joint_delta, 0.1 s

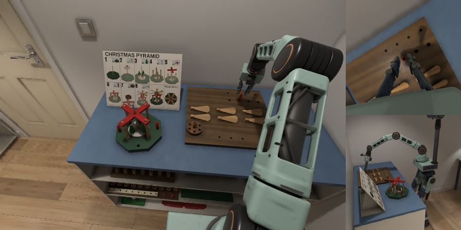R joints 20 56 11 62 -13 45 8, 733 -181 93, 29 -8 -95, -26 -97 0, 26. Torso joints 405. Base. Head 5 48. Camera -2 142 679, 67 6 -74, 9 -100 0

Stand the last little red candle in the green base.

R498516496504498480502500 B500500500 E500500
